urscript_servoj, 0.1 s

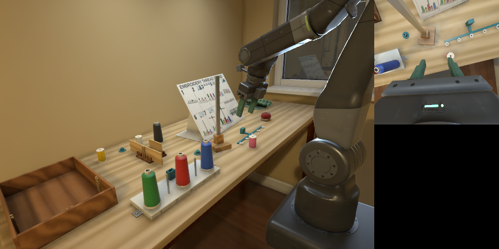R joints 10 -1 111 1 51 0, 379 -122 174, 31 -5 -95, -19 -98 -1, 56. Torso joints 330. Base. Camera -32 606 419, 67 -66 -33, -72 -69 -7
servoj([0.1812, -0.0108, 1.9382, 0.0152, 0.8926, -0.0004])
rq_move(125)
set_torso([0.330])
set_base([0.000, 0.000, 0.0000])

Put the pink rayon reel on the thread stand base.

servoj([0.2514, 0.0558, 1.9711, -0.0398, 0.8092, 0.1237])
set_base([0.000, 0.000, 0.0005])
